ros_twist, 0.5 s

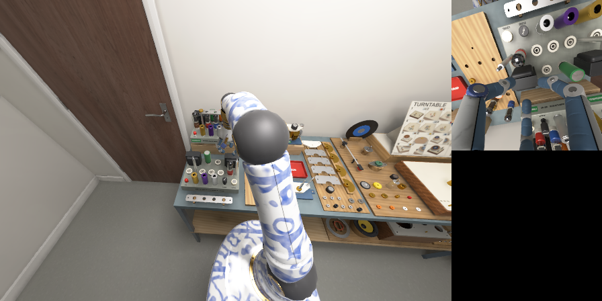R 515 165 1069, 0 0 -100, 69 72 0, 44, tips 0 -30 147, 26 15 147, -26 15 147. Base. Head 3 48. Camera 19 155 1613, 67 4 -74, 5 -100 0

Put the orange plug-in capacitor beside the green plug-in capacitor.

twist: {linear: {x: 0.104, y: -0.179, z: -0.076}, angular: {x: -0.01, y: 0.01, z: 0.11}}
gripper: {position: 0.044}
thumb: {thumb_x: 0.000, thumb_y: 0.000, thumb_z: 0.000}
index: {index_x: 0.000, index_y: 0.000, index_z: 0.000}
middle: {middle_x: 0.000, middle_y: 0.000, middle_z: 0.000}
cmd_vel: {linear: {x: 0.000, y: 0.000}, angular: {z: 0.000}}
head: {pan: 0.00, tilt: 0.00}
